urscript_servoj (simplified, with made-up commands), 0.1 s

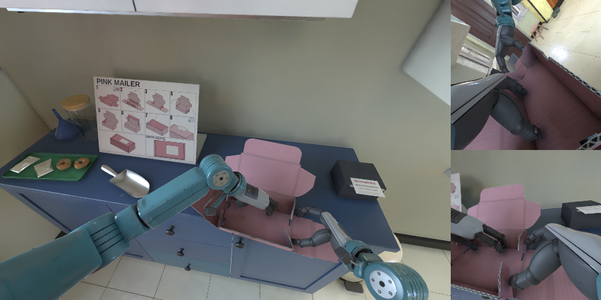R joints -10 13 -2 124 35 -52 35, 415 -144 837, 17 72 -67, 97 -24 -1, 74, tips 14 3 124, 21 91 125, 4 91 126. L joints 41 14 -50 92 52 -67 -47, 460 -22 817, 22 -3 -97, 3 100 -3, 77, tips 9 -1 124, 20 -93 125, 4 -93 125. Torso joints 302. Base. Head 10 44. Camera 150 14 1361, 71 13 -69, 18 -98 0
right: servoj([-0.1758, 0.2199, -0.0323, 2.1624, 0.6164, -0.9152, 0.6029])
right: rq_move(60)
right: set_thumb([0.014, 0.003, 0.124])
right: set_index([0.021, 0.091, 0.125])
right: set_middle([0.004, 0.091, 0.126])
left: servoj([0.7185, 0.2399, -0.8653, 1.6079, 0.9116, -1.1755, -0.8203])
left: rq_move(50)
left: set_thumb([0.009, -0.001, 0.124])
left: set_index([0.020, -0.093, 0.125])
left: set_middle([0.004, -0.093, 0.125])
set_torso([0.302])
set_base([0.000, 0.000, 0.0000])
set_head([0.1761, 0.7665])

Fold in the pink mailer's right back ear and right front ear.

right: servoj([-0.1654, 0.2104, -0.0780, 2.1583, 0.5599, -0.9018, 0.6443])
right: rq_move(61)
right: set_thumb([0.017, 0.003, 0.125])
right: set_index([0.022, 0.091, 0.125])
left: servoj([0.7066, 0.2432, -0.8659, 1.5824, 0.9213, -1.1605, -0.8405])
left: set_thumb([0.015, -0.001, 0.125])
left: set_index([0.021, -0.092, 0.126])
left: set_middle([0.004, -0.094, 0.125])
